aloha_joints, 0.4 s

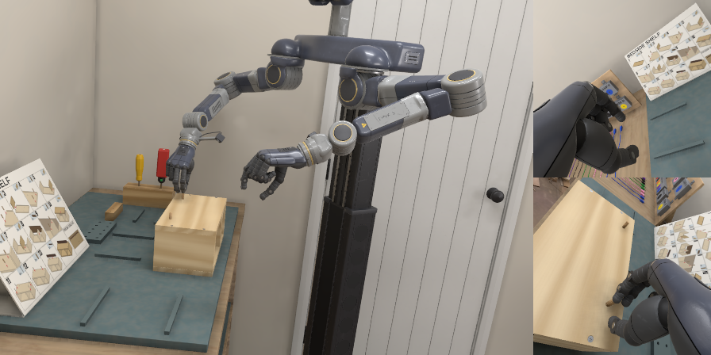R joints 72 73 -119 103 77 -30 -17, 422 -200 195, 1 1 -100, 66 75 2, 18, tips 15 30 124, 23 61 124, 6 65 125, -10 40 66, -21 39 59. L joints 98 95 -118 118 45 -2 36, 439 314 346, 40 -14 -91, -86 30 -42, 22, tips 15 -21 124, 15 -73 125, 7 -43 74, -10 -40 66, -21 -39 59. Torso joints 824. Base. Camera 1006 1330 678, -49 -84 -25, -87 48 10
[1.715, 1.657, -2.056, 2.055, 0.788, -0.026, 0.635, 0.23, 0.015, -0.021, 0.124, 0.015, -0.073, 0.125, 0.007, -0.043, 0.074, -0.010, -0.040, 0.066, -0.021, -0.039, 0.059, 1.262, 1.282, -2.072, 1.793, 1.346, -0.522, -0.303, 0.19, 0.015, 0.030, 0.124, 0.023, 0.061, 0.124, 0.006, 0.065, 0.125, -0.010, 0.040, 0.066, -0.021, 0.039, 0.059, 0.824, 0.000, 0.000, 0.000]

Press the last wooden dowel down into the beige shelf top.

[1.710, 1.659, -2.053, 2.054, 0.791, -0.030, 0.638, 0.23, 0.015, -0.020, 0.124, 0.015, -0.073, 0.125, 0.007, -0.043, 0.074, -0.010, -0.040, 0.066, -0.021, -0.039, 0.060, 1.255, 1.266, -2.090, 1.771, 1.332, -0.522, -0.306, 0.22, 0.015, 0.030, 0.124, 0.025, 0.068, 0.126, 0.006, 0.065, 0.125, -0.010, 0.040, 0.066, -0.021, 0.039, 0.059, 0.822, 0.000, 0.000, 0.000]
